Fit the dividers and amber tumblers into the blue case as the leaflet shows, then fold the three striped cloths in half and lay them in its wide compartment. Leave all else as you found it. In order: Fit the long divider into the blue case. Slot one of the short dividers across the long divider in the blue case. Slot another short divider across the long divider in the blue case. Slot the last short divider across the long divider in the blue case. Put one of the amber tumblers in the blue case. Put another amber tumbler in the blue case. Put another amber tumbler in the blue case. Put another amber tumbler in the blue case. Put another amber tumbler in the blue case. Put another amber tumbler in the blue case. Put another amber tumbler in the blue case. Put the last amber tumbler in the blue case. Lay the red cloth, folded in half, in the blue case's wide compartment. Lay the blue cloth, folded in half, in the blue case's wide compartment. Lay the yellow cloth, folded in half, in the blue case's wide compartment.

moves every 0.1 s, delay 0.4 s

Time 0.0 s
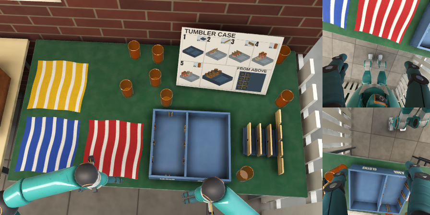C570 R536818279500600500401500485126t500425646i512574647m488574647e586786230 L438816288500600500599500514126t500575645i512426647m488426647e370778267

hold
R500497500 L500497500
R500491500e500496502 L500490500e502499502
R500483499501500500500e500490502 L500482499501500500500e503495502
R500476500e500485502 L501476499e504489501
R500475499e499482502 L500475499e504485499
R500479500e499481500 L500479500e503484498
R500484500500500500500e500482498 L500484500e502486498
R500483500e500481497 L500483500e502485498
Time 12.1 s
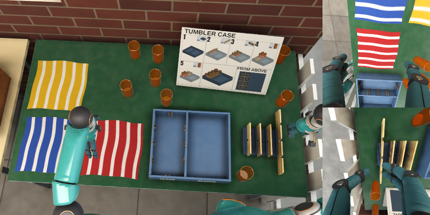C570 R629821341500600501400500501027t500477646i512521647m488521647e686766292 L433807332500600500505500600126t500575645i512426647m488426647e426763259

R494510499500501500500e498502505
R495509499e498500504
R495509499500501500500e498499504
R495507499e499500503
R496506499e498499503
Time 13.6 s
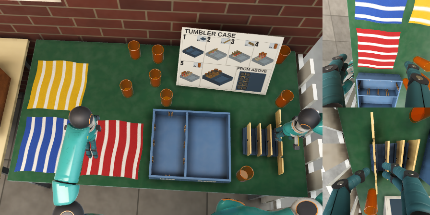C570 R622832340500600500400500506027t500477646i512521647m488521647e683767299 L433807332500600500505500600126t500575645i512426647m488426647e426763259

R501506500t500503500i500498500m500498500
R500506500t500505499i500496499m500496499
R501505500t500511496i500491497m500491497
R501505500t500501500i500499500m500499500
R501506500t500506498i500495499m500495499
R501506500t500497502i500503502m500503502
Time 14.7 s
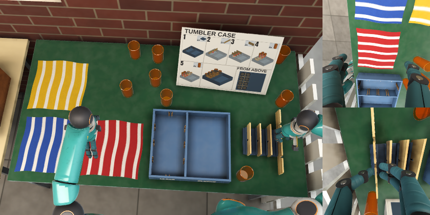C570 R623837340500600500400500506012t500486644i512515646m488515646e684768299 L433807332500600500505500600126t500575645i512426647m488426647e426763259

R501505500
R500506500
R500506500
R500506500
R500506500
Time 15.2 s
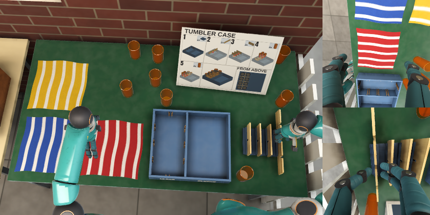C570 R623840340500600500400500506018t500482646i512517647m488517647e684769299 L433807332500600500505500600126t500575645i512426647m488426647e426763259

R500505500
R500505500
R500505500
R500506500
R500506500
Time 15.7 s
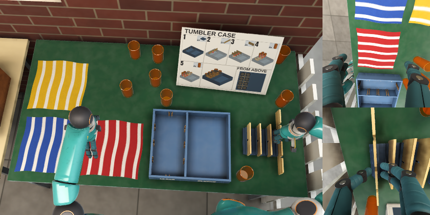C570 R623843340500600500400500506018t500482646i512517647m488517647e684770300 L433807332500600500505500600126t500575645i512426647m488426647e426763259

R500506500
R500505500
R500505500
hold
R500501500
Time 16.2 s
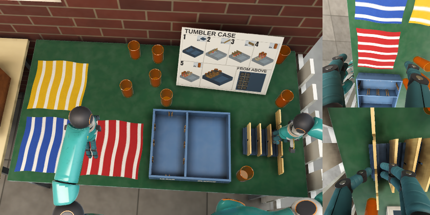C570 R623847340500600500400500506018t500482646i512517647m488517647e684771300 L433807332500600500505500600126t500575645i512426647m488426647e426763259

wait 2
Rt500506500i500495500m500495500
hold
Ri500495500m500495500
Rt500506500i500494500m500494500
Rt500505500i500495500m500495500
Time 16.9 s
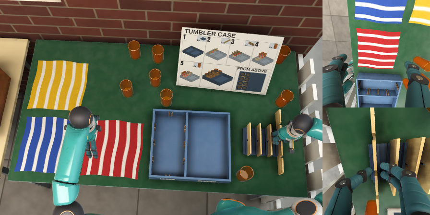C570 R623848340500600500400500506017t500482646i512517647m488517647e683772301 L433807332500600500505500600126t500575645i512426647m488426647e426763259

Rt500505500i500494500m500494500
Rt500503499i500498499m500498499
Rt500511494i500492496m500492496
Rt500519490i500486493m500486493
Rt500522487i500483491m500483491
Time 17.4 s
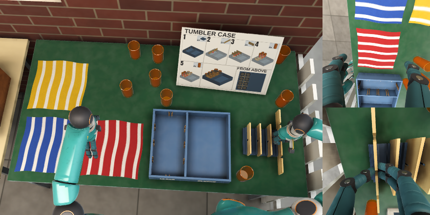C570 R623848340500600500400500506003t500490646i512509647m488509647e683772301 L433807332500600500505500600126t500575645i512426647m488426647e426763259

Rt500521488
R500500500i500483492m500483492
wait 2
R500495500
R500490500
R500487500
R500483500
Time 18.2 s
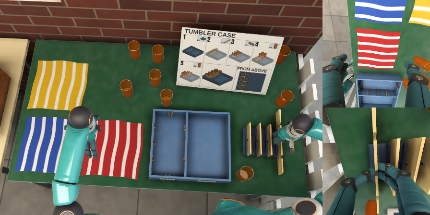C570 R623848341500600500400500506000t500492645i512509646m488508646e683772301 L433807332500600500505500600126t500575645i512426647m488426647e426763259

R499471500
R495460500
R485458500500499500500
R474463499e489501519
R465471499e482507530
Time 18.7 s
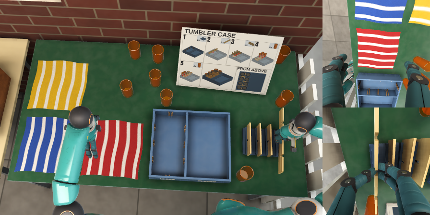C570 R623839340500600500400500506000t500492645i512509646m488508646e684769299 L433807332500600500505500600126t500575645i512426647m488426647e426763259

R459477499e475510537
R456486499
R453494499
R452499499
R452499499
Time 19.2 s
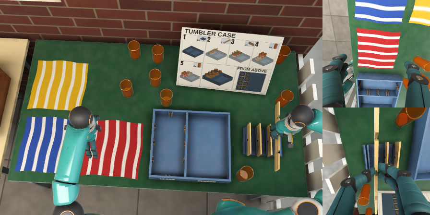C570 R605819340500600500400500506000t500492645i512509646m488508646e676770311 L433807332500600500505500600126t500575645i512426647m488426647e426763259

R453500499
R453500499
R452500499e454502522
R452500499e454499518
R453500499e454497514
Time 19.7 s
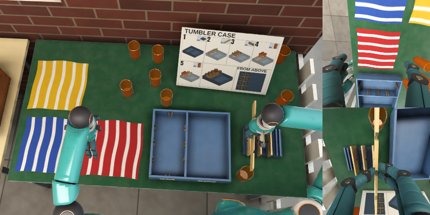C570 R582818339500600499400500506000t500492645i512509646m488508646e654776330 L433807332500600500505500600126t500575645i512426647m488426647e427762259

R453500499e456490510
R453500499e455489507
R452499499501499501500e454494504
R452500499t500520489i500482491m500485493e453498502
R452501499e453498499
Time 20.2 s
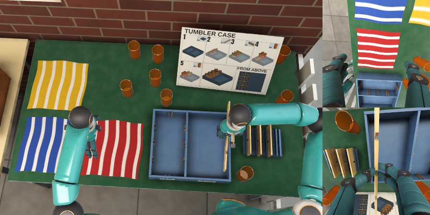C570 R555818338500600499400500506000t500492645i512509646m488508646e628775339 L433807332500600500505500600126t500575645i512426647m488426647e426763259

R453504499
R453505499
R456515498
R459520499
R464522499
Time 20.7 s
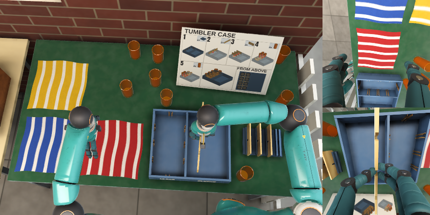C570 R529819338500600500400500505000t500492645i512509646m488508646e602773339 L433807332500600500505500600126t500575645i512426647m488426647e426763259

R469519499
R477515500
R484510500
R492505500
R498502500
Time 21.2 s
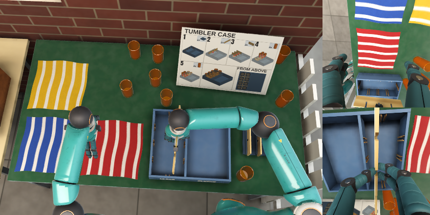C570 R507829337500600500400500505000t500492645i512509646m488508646e581778334 L433807332500600500505500600126t500575645i512426647m488426647e426763259

hold
hold
R501503500500498502500
R501506500499497504500
R502507501499497504500
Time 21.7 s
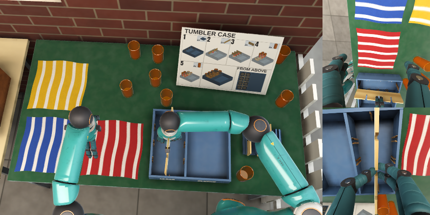C570 R503832337500600500400500505000t500492645i512509646m488508646e577779332 L433807332500600500505500600126t500575645i512426647m488426647e426763259

R502506501499496504500e510503504
R501504500
hold
hold
hold
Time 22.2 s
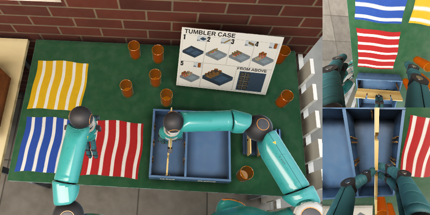C570 R504835337494600499400494500000t500492645i512509646m488508646e581782334 L433807332500600500505500600126t500575645i512426647m488426647e426763259

R500500500
R500501501
R500503501
R500504500
R500505500
R500505500
R500505500
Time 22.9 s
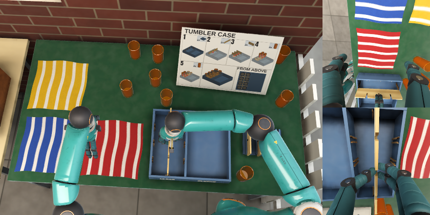C570 R504835338493600499400493499000t500492645i512509646m488508646e582782334 L433807332500600500505500600126t500575645i512426647m488426647e426763259

R500505500
R500505500
R500505500
R500506500
R500506500
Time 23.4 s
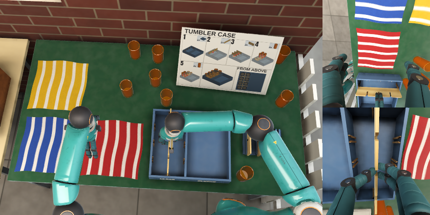C570 R504838338494600499400494499000t500492645i512509646m488508646e582784334 L433807332500600500505500600126t500575645i512426647m488426647e426763259

R500505500
R500504500
R500505500
R500505500i500481490
R500505500
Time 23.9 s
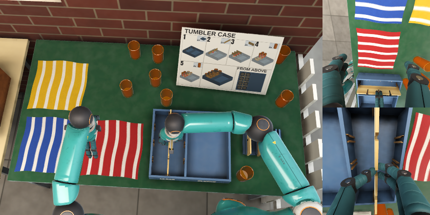C570 R504841338494600499400494499000t500492645i512509646m488508646e582785334 L433807332500600500505500600126t500575645i512426647m488426647e426763259

R500505500
R500505500
R500505500
R500505499
R500505499
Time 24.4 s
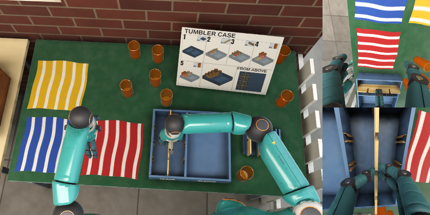C570 R504844338494600499400494499000t500492645i512509646m488508646e582787334 L433807332500600500505500600126t500575645i512426647m488426647e426763259

R500505500
R500506500
R500506500
R500505500
R500503500
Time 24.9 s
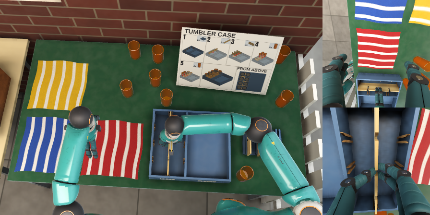C570 R504847337494600499400494499000t500492645i512509646m488508646e582789334 L433807332500600500505500600126t500575645i512426647m488426647e426763259

R500503500
R500504500
R500500500
R500500500500500500500
hold
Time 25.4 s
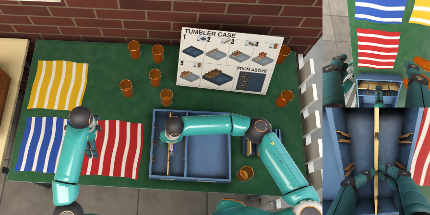C570 R504849338493600499400493499000t500492645i512509646m488508646e582790334 L433807332500600500505500600126t500575645i512426647m488426647e427762259

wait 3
Rt500517491i500483492m500488494
Rt500507497i500493497m500495498
Rt500499500i500501500m500501500
Rt500498500i500502500m500502500
Rt500497500i500503500m500503500
Rt500497500i500504500m500504500
Rt500492500i500507500m500507500
Rm500507500
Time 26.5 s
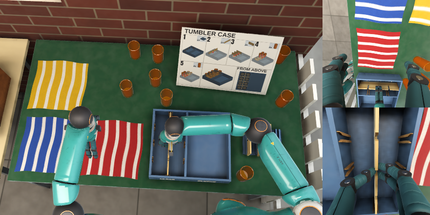C570 R504849338493600499400493499003t500490645i512511647m488509646e582790334 L433807332500600500505500600126t500575645i512426647m488426647e426763259

Ri500504500
hold
hold
hold
R500489500
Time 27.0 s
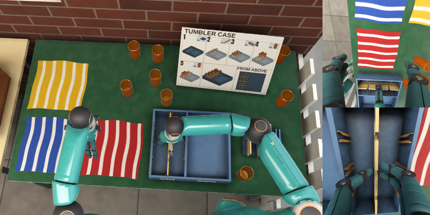C570 R504849338493600499400493499018t500482645i512517647m488517646e582790334 L433807332500600500505500600126t500575645i512426647m488426647e426763259

R501476500
R507466501
R515463501500501499500
R528471503500502498500
R540482503500503497500
R546489503500503497500e539491510
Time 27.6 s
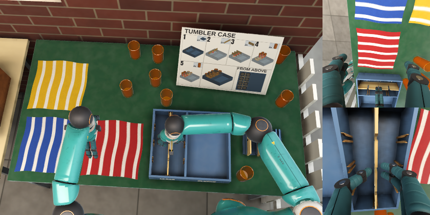C570 R504842338493600499400493499019t500481645i512518647m488518646e583785334 L433807332500600500505500600126t500575645i512426647m488426647e426763259

R547489503500503497500
R547492503500502497500
R547495503500502497500
R548498503
R548500503
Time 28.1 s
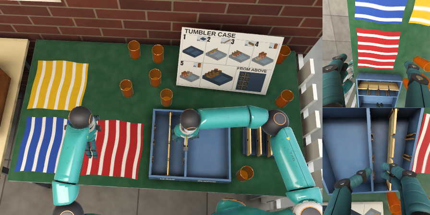C570 R523830339497600500400497503019t500481645i512518647m488518646e602779340 L433807332500600500505500600126t500575645i512426647m488426647e427762259

R548501503
R548501503e547497492
R548502503e547495489
R548503503
R547504502
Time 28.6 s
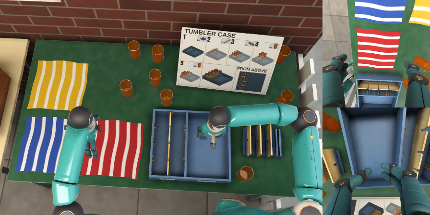C570 R550828341499600501400499506019t500481645i512518647m488518646e627779340 L433807332500600500505500600126t500575645i512426647m488426647e427762259

R545507502
R540512501
R533516500
R524514500
R515510500
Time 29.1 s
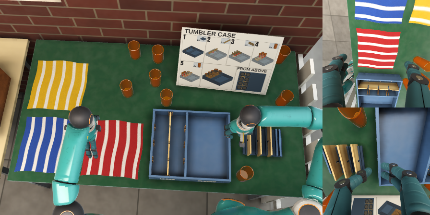C570 R576829342499600500400499506019t500481645i512518647m488518646e652778331 L433807332500600500505500600126t500575645i512426647m488426647e426763259

R508505500
hold
hold
hold
R500504501t500502500i500498500m500499500
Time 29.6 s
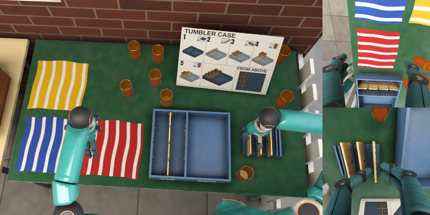C570 R590836342500600500400500506019t500481645i512518647m488518646e663779324 L433807332500600500505500600126t500575645i512426647m488426647e426763259

R500508501t500505499i500496499m500497499
R501512501t500501500i500499500m500499500
R502514501
R501515500t500498501
R501515500
R500514500
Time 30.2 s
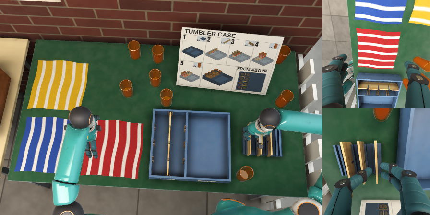C570 R590838343500600500400500506015t500484645i512516646m488517646e663780324 L433807332500600500505500600126t500575645i512426647m488426647e426763259

R500512500
R500509500
R500506500
R500503500
R500501500
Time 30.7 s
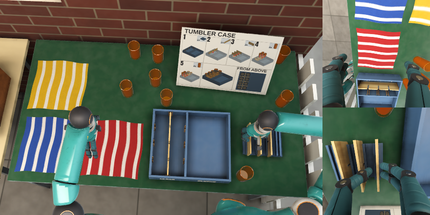C570 R591847343500600500400500506017t500482646i512516646m488517646e663784324 L433807332500600500505500600126t500575645i512426647m488426647e426763259

hold
hold
Rt500506500i500495500m500496500
hold
Rt500506500
Rt500506500i500495500m500496500
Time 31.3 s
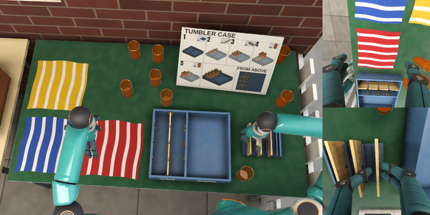C570 R591849343500600500400500506017t500482646i512516646m488517646e663785324 L433807332500600500505500600126t500575645i512426647m488426647e426763259

Rt500506500i500495500m500496500
Rt500506500i500495500m500496500
Rt500500499i500500499m500496500
Rt500506497i500495498m500497499
Rt500514493i500489495m500491496
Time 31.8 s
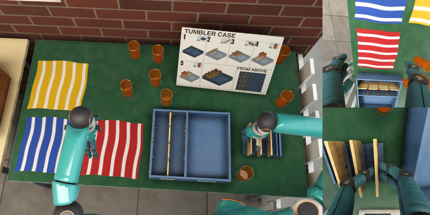C570 R591849343500600500400500506004t500490646i512511647m488512646e663785324 L433807332500600500505500600126t500575645i512426647m488426647e426763259

Rt500522488i500483492m500486493
Rt500523487i500482491m500485492
Rm500484493
Rt500521488i500482492
hold
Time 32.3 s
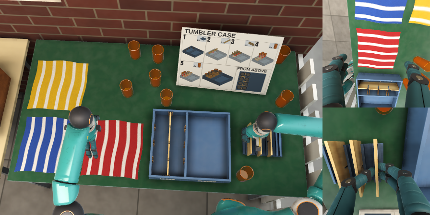C570 R591849343500600500400500506001t500492645i512510647m488510646e663785324 L433807332500600500505500600126t500575645i512426647m488426647e426763259

hold
R500495500
R500489500e499491500
R500482500
R500474500
R496465501500498500500
R489459502500495500500
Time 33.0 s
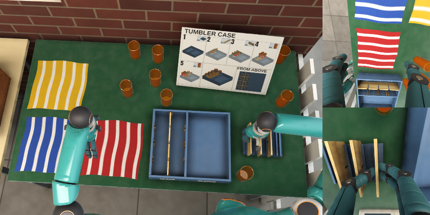C570 R591847343500600500400500506000t500493645i512510646m488510646e663783324 L433807332500600500505500600126t500575645i512426647m488426647e426763259

R475466502499490500500
R464477503499485500500
R462486504500483500500
R465492504501483500500
R468498504501482500500
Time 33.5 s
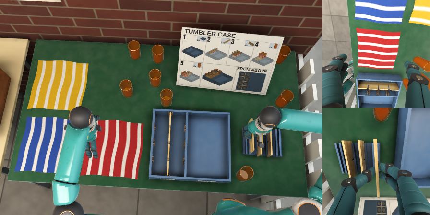C570 R588830343500600500400500500000t500493645i512510646m488510646e658776327 L433807332500600500505500600126t500575645i512426647m488426647e427762259

R470500505500482500500e469501512
R471501505500482500500e471500510
R471500505500482500500e472501508
R471500505500483501500e472502507
R471501506501483501500m500484492e471502506
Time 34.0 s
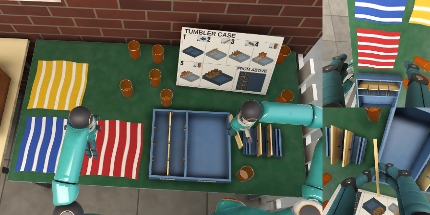C570 R568825345500600500405500468000t500493645i512510646m488510646e640777336 L433807332500600500505500600126t500575645i512426647m488426647e427763259

R471502505501482500500e471502505
R471500505500482500500
R471501505500483500500
R471500505501483501500
R471500505501482501500
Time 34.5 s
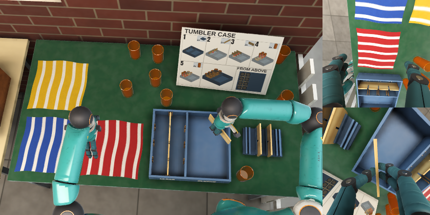C570 R552825348500600500421500438000t500493645i512510646m488510646e623778340 L433807332500600500505500600126t500575645i512426647m488426647e426763259

R471501505500482500500
R471501505500482500500
R471501505500482501500
R471501505501483501500
R471500506501483501500
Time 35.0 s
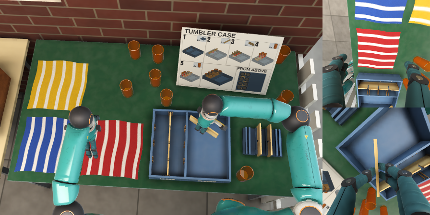C570 R536825351500600500447500415000t500493645i512510646m488510646e607779340 L433807332500600500505500600126t500575645i512426647m488426647e426763259

R470501505500482500500
R470503505500483500500
R470509504501487501500
R471516503501492501500
R477516502501496500500
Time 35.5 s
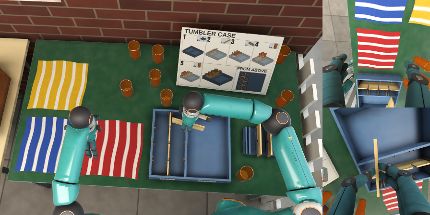C570 R520826354500600500478500403000t500493645i512510646m488510646e590778337 L433807332500600500505500600126t500575645i512426647m488426647e426763259

R485512501
R493507501t500520489m500483492
hold
R500500500
hold
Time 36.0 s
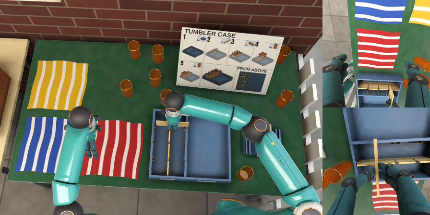C570 R505832355501600500495500400000t500493645i512510646m488510646e575781331 L433807332500600500505500600126t500575645i512426647m488426647e426763259

hold
R500501501
R501503502499500500500
R502504502
R501503501499501500500
R501502501
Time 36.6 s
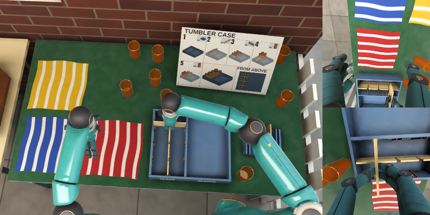C570 R504833355500600500495500400000t500493645i512510646m488510646e574781330 L433807332500600500505500600126t500575645i512426647m488426647e426763259

R500502500
R500503500e501498500
R500505500
R500505501
R500506500
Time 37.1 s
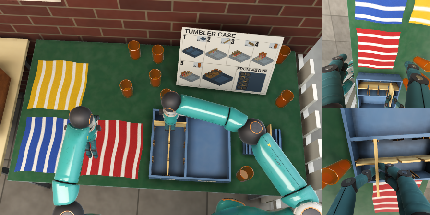C570 R505835356500600499494499400000t500493645i512510646m488510646e574782330 L433807332500600500505500600126t500575645i512426647m488426647e426763259

R500505500
R500505500
R500506500
R500506500
R500505500
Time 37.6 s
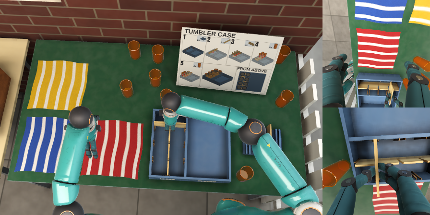C570 R505838356500600499494499400000t500493645i512510646m488510646e574783330 L433807332500600500505500600126t500575645i512426647m488426647e426763259

R500505500
R500506500
R500506500
R500505500
R500505500
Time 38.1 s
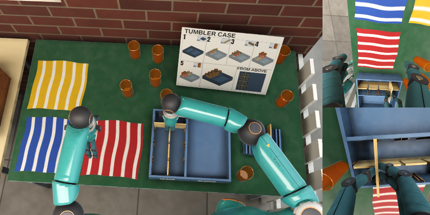C570 R505841356500600499494499400000t500493645i512510646m488510646e574785330 L433807332500600500505500600126t500575645i512426647m488426647e426763259

R500506500
R500506500t500520490m500482491
R500505500
R500500500
hold
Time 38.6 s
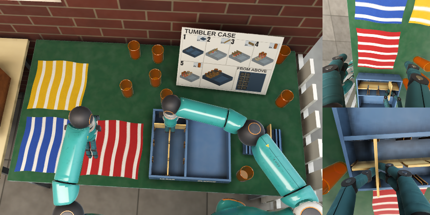C570 R505844356500600499494499400000t500493645i512510646m488510646e574786330 L433807332500600500505500600126t500575645i512426647m488426647e426763259

hold
hold
hold
hold
R500500500t500511495i500490496m500490495
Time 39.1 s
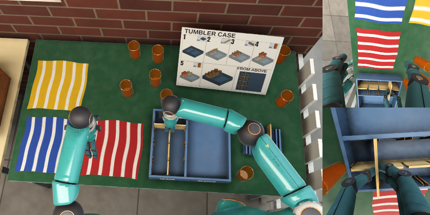C570 R505844356500600499494499400000t500493645i512510646m488510646e574786330 L433807332500600500505500600126t500575645i512426647m488426647e426763259

Rt500501500i500499500m500499500
R500499500t500499500i500501500m500501500
Rt500497500i500502500m500502500
Rt500496499i500503499m500503499
Rt500491499i500507499m500507499
Rt500491500m500507500
Ri500504500m500504501
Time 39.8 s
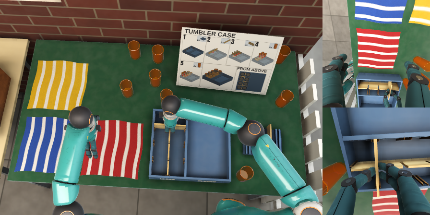C570 R505844356500600499494499400004t500490646i512512647m488512647e574786330 L433807332500600500505500600126t500575645i512426647m488426647e426763259

Rt500497500
hold
R500498500
R500488500
R503478499500501500500
